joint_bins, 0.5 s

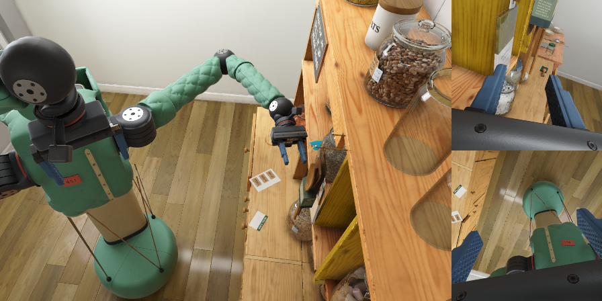R joints 154 14 -106 83 -29 102 -115, 536 96 1667, 0 0 -100, 0 -100 0, 110. L joints 93 116 -78 125 135 -23 -36, 548 627 1353, 91 -39 -10, -39 -92 2, 47. Torso joints 721. Camera 953 145 2125, -55 31 -78, 49 87 0

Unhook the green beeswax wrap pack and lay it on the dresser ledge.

128 128 128 128 128 128 128 255 165 126 87 127 151 137 87 108 128
